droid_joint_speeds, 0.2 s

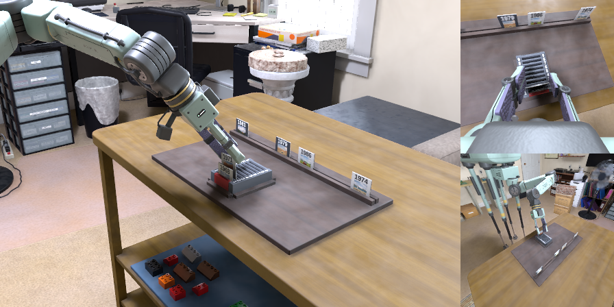R joints -37 105 88 130 -69 -62 -73, 661 -268 89, 47 -38 -80, -52 -85 10, 45. Torso joints 618. Camera -72 -771 491, 75 51 -42, 57 -82 0

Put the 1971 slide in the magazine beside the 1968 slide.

[0.19, 0.13, 0.12, -0.03, 0.05, -0.13, -0.08, 0.64, -0.001]
